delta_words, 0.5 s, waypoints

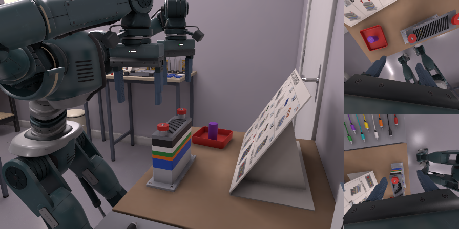R -77 146 596, 0 100 1, -97 0 25, 80. L 12 145 833, 0 100 0, -83 0 -55, 80. Base. Camera 393, 0 30 95, 100 1 0

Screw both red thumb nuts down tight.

done
